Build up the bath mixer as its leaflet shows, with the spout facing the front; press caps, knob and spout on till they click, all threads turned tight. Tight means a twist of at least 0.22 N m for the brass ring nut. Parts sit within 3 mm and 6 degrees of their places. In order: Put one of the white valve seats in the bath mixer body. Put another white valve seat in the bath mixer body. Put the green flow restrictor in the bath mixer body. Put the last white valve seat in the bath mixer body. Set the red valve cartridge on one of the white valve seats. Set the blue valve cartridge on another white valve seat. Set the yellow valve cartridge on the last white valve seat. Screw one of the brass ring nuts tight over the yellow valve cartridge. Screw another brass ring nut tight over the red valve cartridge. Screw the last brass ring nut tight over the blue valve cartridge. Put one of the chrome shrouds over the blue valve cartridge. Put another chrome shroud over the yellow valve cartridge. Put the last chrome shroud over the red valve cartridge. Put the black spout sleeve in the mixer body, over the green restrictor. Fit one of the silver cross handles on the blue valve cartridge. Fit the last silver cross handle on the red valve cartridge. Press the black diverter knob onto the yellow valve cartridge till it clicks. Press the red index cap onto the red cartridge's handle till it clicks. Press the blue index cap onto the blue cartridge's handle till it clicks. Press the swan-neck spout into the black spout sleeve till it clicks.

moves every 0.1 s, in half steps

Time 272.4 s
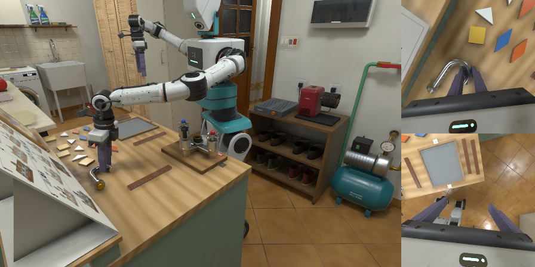C525 R417561573500600500461500592128e430505646 L410622425483599501508500600025e495549437

hold
hold
hold
L520500515500504500500
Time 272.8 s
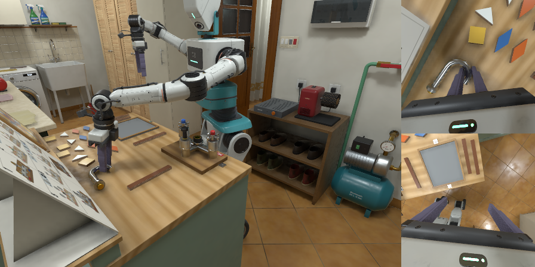C525 R417561573500600500461500592128e430505646 L410622425483599502509500600025e495549437

L542500530500508500500
L556500537500512500500
L560500539502512499500e559494470
L563500540502514499500e559490473
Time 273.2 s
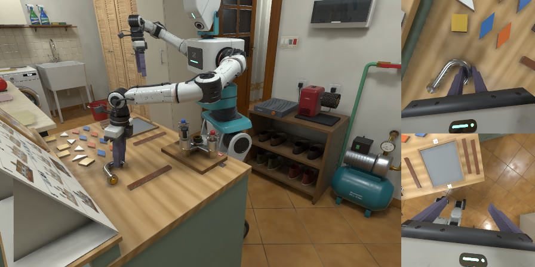C525 R417561573500600500461500592128e430505646 L420622432482598502516500599025e507548430

L565500539501514497500
L566500537501516497500
L563500537502518499500
L557500531502516499500
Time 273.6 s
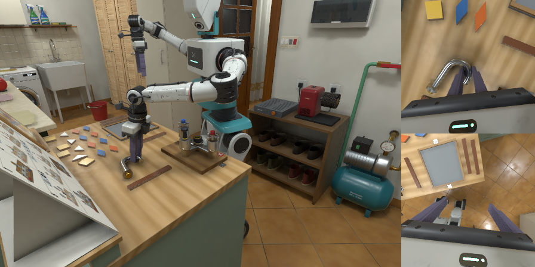C525 R417561573500600500461500592128e430505646 L436622442483598505529500596025e520547425

L547500526501512497500
L526500514
L508500504500502500500
L500500500500502500500
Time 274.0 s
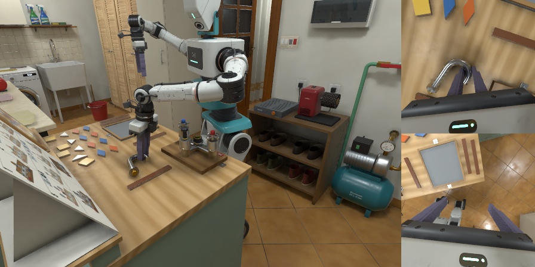C525 R417561573500600500461500592128e430505646 L441622444483598506533500594025e525547424

L500500500
hold
L500500500500500500515
hold
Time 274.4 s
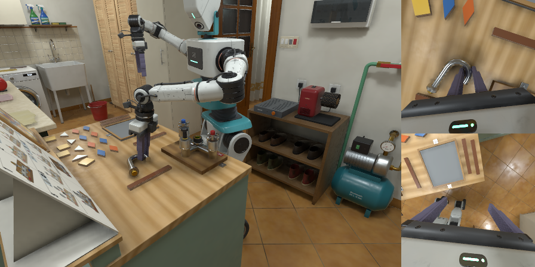C525 R417561573500600500461500592128e430505646 L441622444484598506533500594025e525547424

hold
hold
hold
hold
